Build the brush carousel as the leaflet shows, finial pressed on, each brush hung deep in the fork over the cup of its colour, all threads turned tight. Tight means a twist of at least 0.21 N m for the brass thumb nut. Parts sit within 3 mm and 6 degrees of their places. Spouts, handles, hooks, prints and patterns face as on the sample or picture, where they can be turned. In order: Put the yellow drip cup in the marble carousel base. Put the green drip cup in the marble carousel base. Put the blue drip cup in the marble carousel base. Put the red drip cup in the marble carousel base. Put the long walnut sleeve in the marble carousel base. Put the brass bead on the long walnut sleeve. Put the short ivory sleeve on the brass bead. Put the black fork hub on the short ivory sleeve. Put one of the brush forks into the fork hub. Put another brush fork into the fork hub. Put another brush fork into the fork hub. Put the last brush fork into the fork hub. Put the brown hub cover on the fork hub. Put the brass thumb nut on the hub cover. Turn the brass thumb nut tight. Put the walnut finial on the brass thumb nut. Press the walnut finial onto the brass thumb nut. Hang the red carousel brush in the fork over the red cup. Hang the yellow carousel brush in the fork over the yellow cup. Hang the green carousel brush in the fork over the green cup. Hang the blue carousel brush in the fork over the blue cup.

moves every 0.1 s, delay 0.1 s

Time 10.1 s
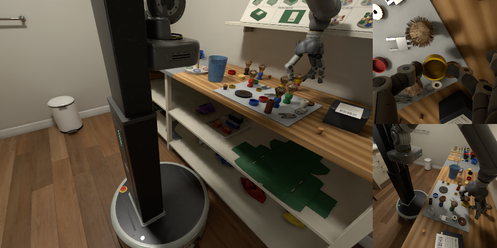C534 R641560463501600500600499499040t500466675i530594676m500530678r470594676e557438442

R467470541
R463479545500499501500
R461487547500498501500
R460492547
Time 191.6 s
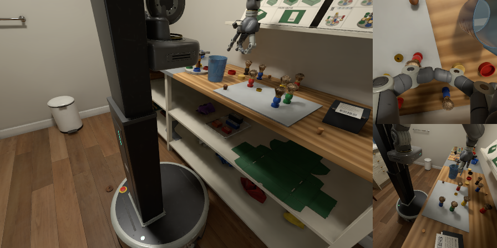C534 R583549510500600500466500594000t500487658i530611667m500507660r470611668e543423439

B498500524
R499500501t500501499 B497500529
B497500534
B496500539
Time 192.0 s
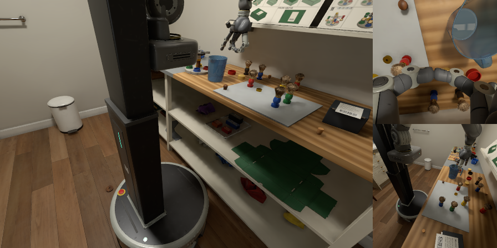C534 R573549519500600500458500591000t500487658i530610668m500507660r470611668e539423445

B496500544
B495500549
B495500554
R499500500 B494500559
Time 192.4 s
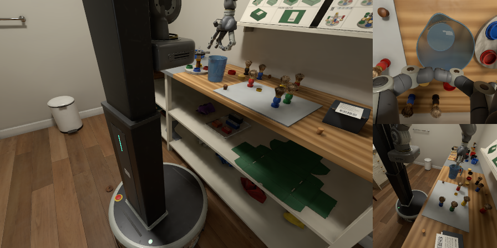C534 R554549531500600500445500583000t500487658i530610668m500507660r470611668e531423454

B494500563
B494500567
B494500570
B493499573
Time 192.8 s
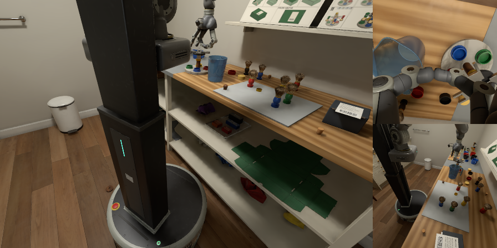C534 R525549544500600500429500570000t500487658i530610668m500507660r470611668e519423463

B493499576
R499499500 B493499578
B492499580
Rt500501499 B492499581
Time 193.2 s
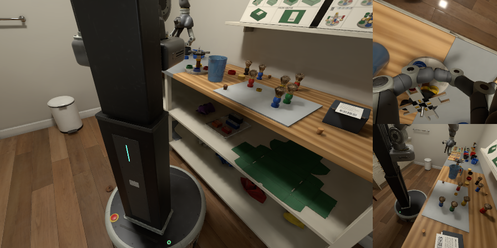C534 R489549551500600500414500551000t500487658i530610668m500507660r470611668e502423471

B492499583
R500500500 B492499583
B492499584
B493499584
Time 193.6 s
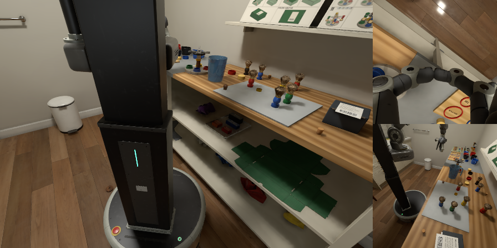C534 R449549549500600500404500528000t500487657i530610668m500507660r470611668e483423475

B493499583
B492499582
B492499581
B493499580
